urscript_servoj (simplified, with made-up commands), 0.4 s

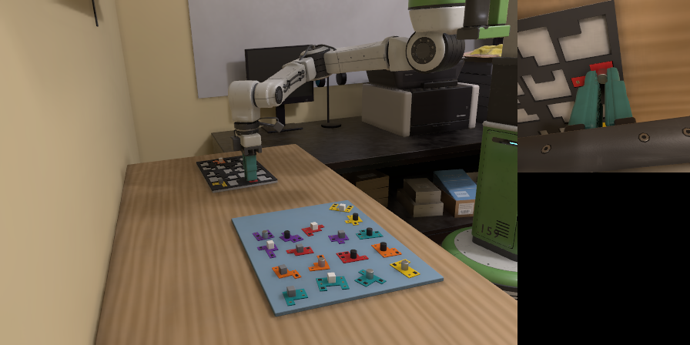R joints 76 86 -101 114 82 -82 49, 770 -222 29, 0 1 -100, 16 99 1, 10. Torso joints 390. Base. Camera 1226 793 404, -41 -86 -32, -89 45 -6
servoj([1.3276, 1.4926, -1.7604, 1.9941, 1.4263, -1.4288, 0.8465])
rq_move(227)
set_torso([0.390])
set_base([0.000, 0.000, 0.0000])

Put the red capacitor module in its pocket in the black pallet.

servoj([1.3283, 1.4910, -1.7621, 1.9953, 1.4237, -1.4282, 0.8478])
rq_move(186)
set_base([0.000, 0.000, -0.0001])
